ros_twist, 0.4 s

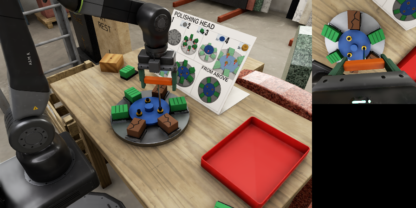R 462 -100 159, 0 0 -100, 63 -78 0, 95. Base. Camera 67 -642 631, 44 63 -64, 79 -61 -6

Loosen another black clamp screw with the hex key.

twist: {linear: {x: 0.000, y: 0.002, z: -0.009}, angular: {x: 0.00, y: 0.00, z: -0.01}}
gripper: {position: 0.085}
cmd_vel: {linear: {x: 0.000, y: 0.000}, angular: {z: 0.000}}
